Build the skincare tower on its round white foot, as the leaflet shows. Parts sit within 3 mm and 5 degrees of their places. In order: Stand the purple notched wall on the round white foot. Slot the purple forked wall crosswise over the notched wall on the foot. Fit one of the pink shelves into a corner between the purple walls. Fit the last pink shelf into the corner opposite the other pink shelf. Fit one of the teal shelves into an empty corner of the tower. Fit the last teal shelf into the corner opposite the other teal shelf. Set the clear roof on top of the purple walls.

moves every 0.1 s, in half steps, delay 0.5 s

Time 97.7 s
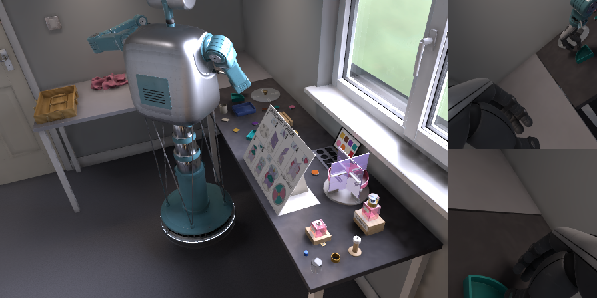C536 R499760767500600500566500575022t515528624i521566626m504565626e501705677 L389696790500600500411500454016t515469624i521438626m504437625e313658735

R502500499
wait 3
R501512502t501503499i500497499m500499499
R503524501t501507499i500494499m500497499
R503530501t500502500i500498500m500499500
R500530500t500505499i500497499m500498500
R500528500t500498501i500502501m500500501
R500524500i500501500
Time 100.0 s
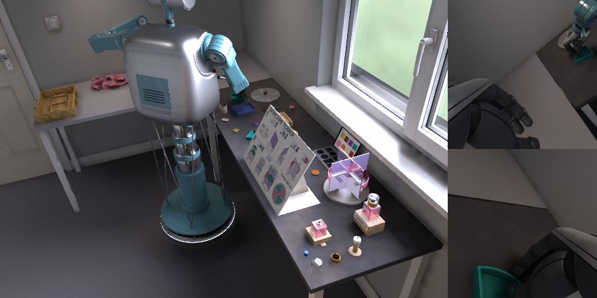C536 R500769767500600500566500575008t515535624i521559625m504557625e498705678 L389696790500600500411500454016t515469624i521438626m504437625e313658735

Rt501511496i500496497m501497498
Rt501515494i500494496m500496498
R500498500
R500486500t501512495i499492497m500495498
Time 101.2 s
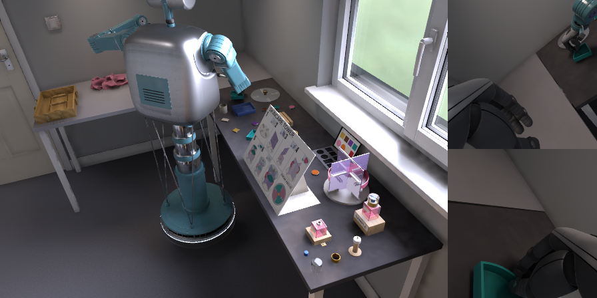C536 R500763767500600501566499575000t515541624i521554625m504553625e501705677 L389696790500600500411500454016t515469624i521438626m504437625e313658735

hold
hold
R513486495498492501500
R531472490498482501500
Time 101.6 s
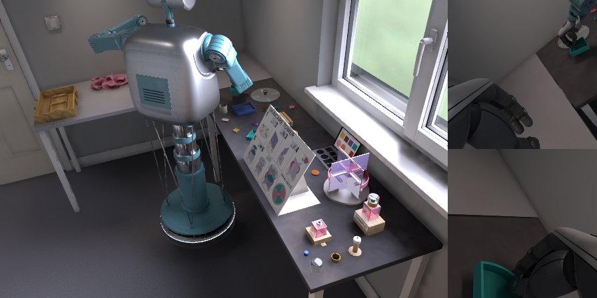C536 R500754767500600501566500575000t516541624i521554625m504553625e503704677 L389696790500600500411500454016t515469624i521438626m504437625e313658735

R552456482499474498500
R565446477499468498500
R575438474498462501500
R578434472498460501500e586462462
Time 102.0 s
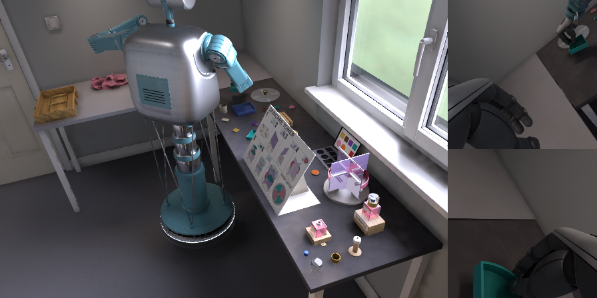C536 R500752767500600500566500575000t516541624i521554625m504553625e503704677 L389696790500600500411500454016t515469624i521438626m504437625e313658735

R580434472499460498500e582454463
R580432472499460498500
R580432472498460501500
R578434472498460501500
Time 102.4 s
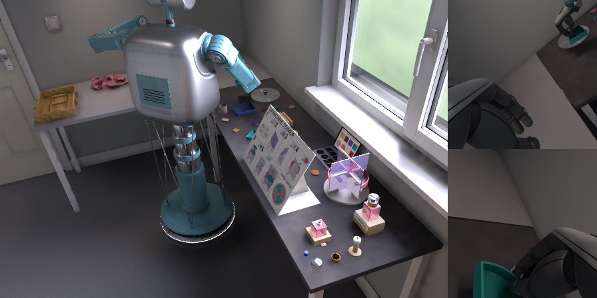C536 R510743763501600500551500586000t516541624i521554625m504553625e514702672 L389696790500600500411500454016t515469624i521438626m504437625e313658735

R572440473497462499500
R564444475499466498500
R552456482500474500500
R535470489500482500500
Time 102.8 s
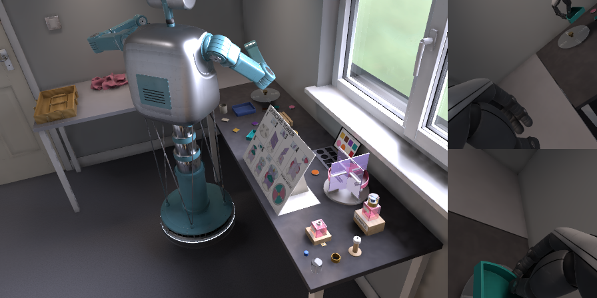C536 R526729757502600499524500597000t516541624i521554625m504553625e531693663 L389696790500600500411500454016t515469624i521438626m504437625e313658735

R517486493
hold
hold
hold
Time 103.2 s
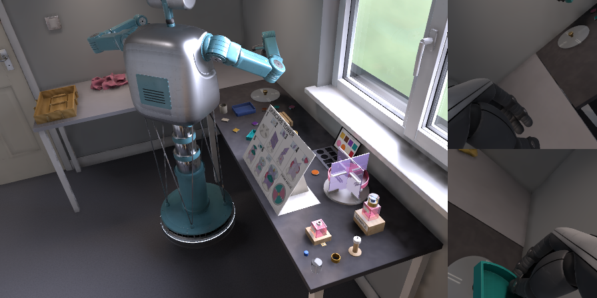C536 R542715752503600499497501600000t516541624i521554625m504553625e542683658 L389696790500600500411500454016t515469624i521438626m504437625e313658735

R500500500500498500500
B500499500
B498496497
R500500500 B494490493
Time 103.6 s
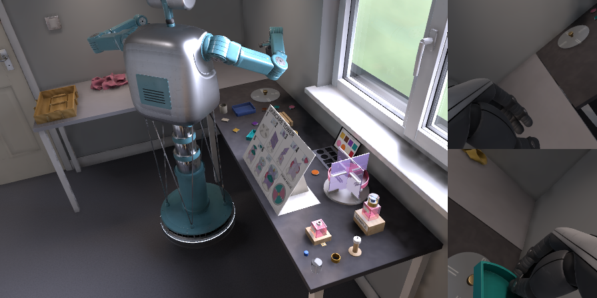C536 R547711750503600499489501599000t516541624i521554625m504553625e544680658 L389696790500600500411500454016t515469624i521438626m504437625e313658735

B490482488
B485474483
B481468479
B478462475
B475457471
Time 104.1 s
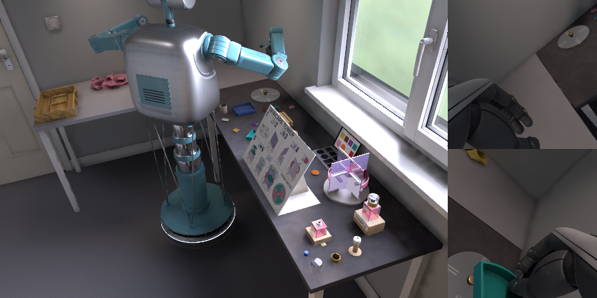C536 R547711749503600499488501599000t516541624i521554625m504553625e544680657 L390696790500600500411500455016t515469624i521438626m504437625e314658735

B472453467
B470449465
B468445463
B466443461
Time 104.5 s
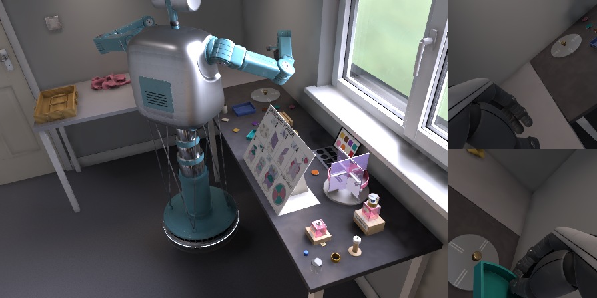C536 R558711732503600499493501600000t516541624i521554625m504553625e550680640 L403696781500600500409500459016t515469624i521438626m504437625e324658730

B465442460
B465441460
B465441460
B466443461
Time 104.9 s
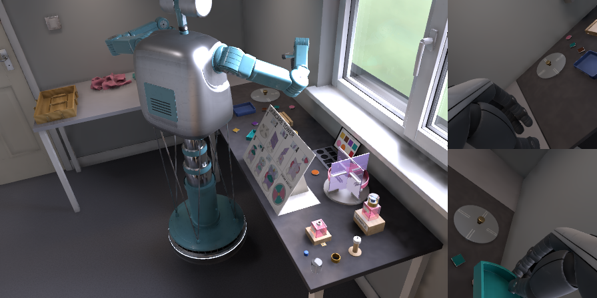C536 R578711698503600499503501600000t516541624i521554625m504553625e561680607 L428696761500600500405500468016t515469624i521438626m504437625e345658718

B467445462
B469448464
B471451467
B474456470
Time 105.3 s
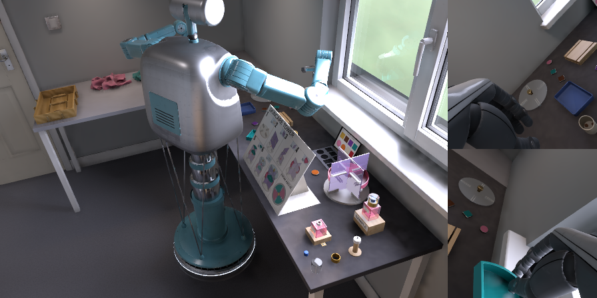C536 R597711652502600499515501599000t516541624i521554625m504553625e569680564 L456696733500600500402500480016t515469624i521438626m504437625e368658701

B478462474
B482468478
B485474482
B489480487
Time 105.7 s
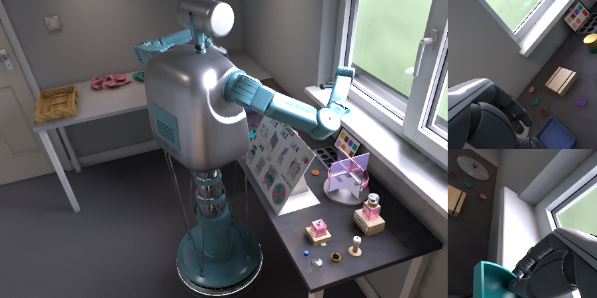C536 R610711606502600498527501596000t516541624i521554625m504553625e572680523 L480696704500600500400500492016t515469624i521438626m504437625e388658682

B493487492
hold
hold
hold
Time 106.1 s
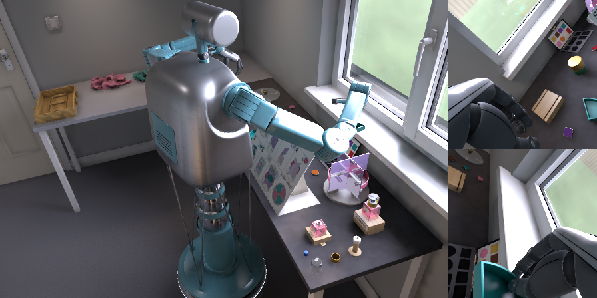C536 R616711574502600498534501594000t516541624i521554625m504553625e571680493 L494695681500600501400500500016t515469624i521438626m504437625e401658667

hold
hold
hold
hold
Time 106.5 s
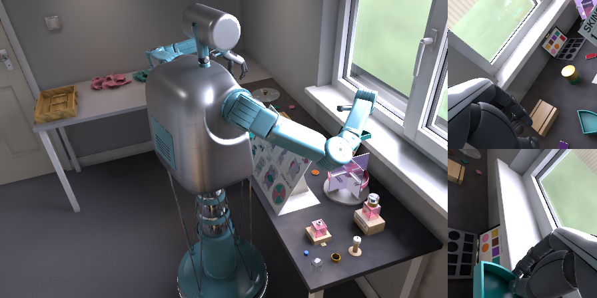C536 R617711562502600498537501593000t516541624i521554625m504553625e570680483 L499695673500600501400500503016t515469624i521438626m504437625e405658662

R497520493
R494540484500502500500
R493546481
R494540484500502500500
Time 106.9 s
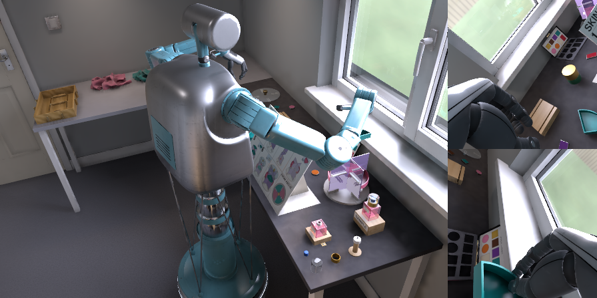C536 R617711563502600498537501593000t516541624i521554625m504553625e570680484 L498696674500600500400500503016t515469624i521438626m504437625e405658662

R496524492
R498508496
hold
hold
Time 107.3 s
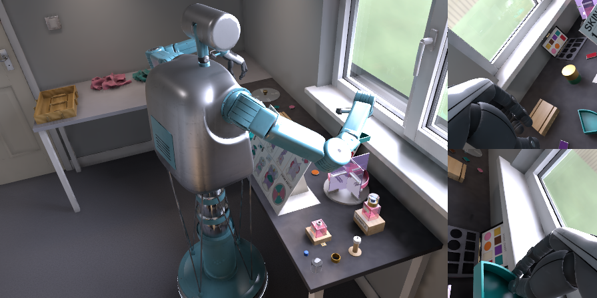C536 R616716561502600498537501593000t516541624i521554625m504553625e569682482 L498696674500600500400500503016t515469624i521438626m504437625e405658662

hold
hold
R501500503
hold
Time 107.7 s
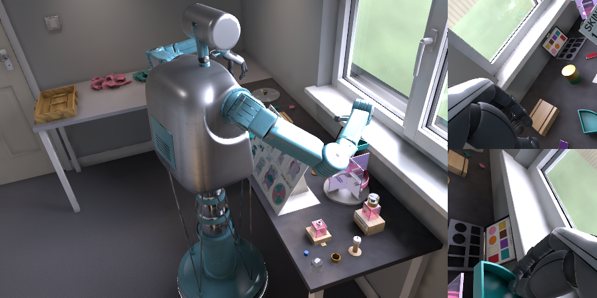C536 R615721559502600498538501592000t516541624i521554625m504553625e567684479 L498696674500600500400500503016t515469624i521438626m504437625e405658662

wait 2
R500518500
R499538497
R499552497
R499556497
R498552499
